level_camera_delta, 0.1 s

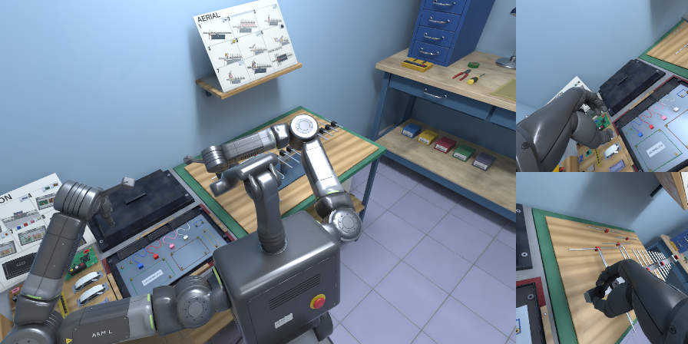R -173 779 844, 0 100 0, 17 0 98, 20, tips 15 30 124, 24 65 125, 6 64 125, -10 40 57, -21 41 51. L -457 615 545, -5 100 9, 53 10 -84, 35, tips 15 -22 124, 23 -72 125, 6 -72 125, -10 -40 66, -21 -39 60. Base. Camera 1739, -4 66 75, 100 6 0

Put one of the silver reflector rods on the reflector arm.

R500499500501522500487t500501500m501500500r501500500l500499501 L500500500500500500501t500500500i500500500m500501500r499500500l500500500 B500500500
